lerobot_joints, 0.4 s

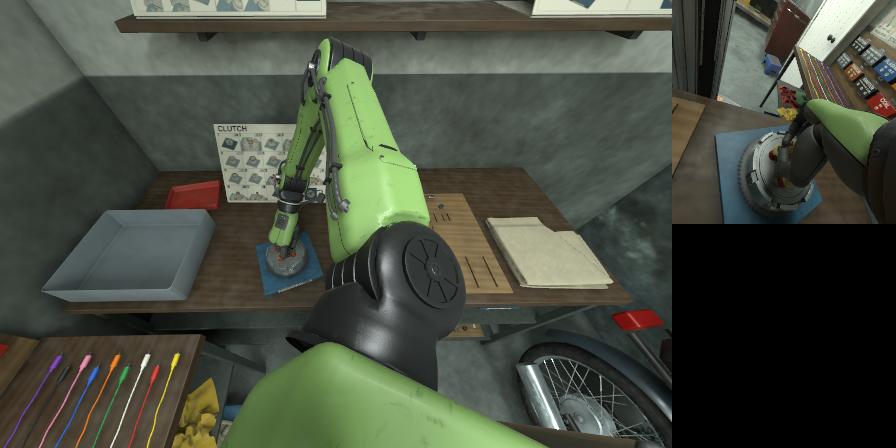R joints -62 123 98 38 41, 354 -341 97, -1 1 -100, -3 100 1, 0, tips 18 34 106, 19 55 108, 7 44 63, -10 42 56. Torso joints 795. Base. Head -66 52. Camera 81 -69 693, 25 -56 -79, -91 -41 0
{"j1.pos": -62.3, "j2.pos": 122.6, "j3.pos": 98.2, "j4.pos": 37.8, "j5.pos": 40.7, "grip.pos": 0, "thumb_x.pos": 17.6, "thumb_y.pos": 34.4, "thumb_z.pos": 106.3, "index_x.pos": 19.0, "index_y.pos": 54.6, "index_z.pos": 108.2, "middle_x.pos": 6.8, "middle_y.pos": 44.3, "middle_z.pos": 63.0, "ring_x.pos": -9.8, "ring_y.pos": 42.1, "ring_z.pos": 56.5, "t1.pos": 794.6, "forward.pos": 0.0, "left.pos": 0.0, "turn_left.pos": 0.0, "pan.pos": -66.0, "tilt.pos": 52.1}

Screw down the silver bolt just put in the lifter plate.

{"j1.pos": -62.3, "j2.pos": 122.6, "j3.pos": 98.2, "j4.pos": 37.8, "j5.pos": 40.7, "grip.pos": 4, "thumb_x.pos": 13.1, "thumb_y.pos": 32.7, "thumb_z.pos": 106.0, "index_x.pos": 23.3, "index_y.pos": 58.6, "index_z.pos": 108.0, "middle_x.pos": 6.8, "middle_y.pos": 43.6, "middle_z.pos": 66.5, "ring_x.pos": -9.8, "ring_y.pos": 41.2, "ring_z.pos": 60.0, "t1.pos": 794.6, "forward.pos": -0.1, "left.pos": 0.0, "turn_left.pos": 0.0, "pan.pos": -66.0, "tilt.pos": 52.1}
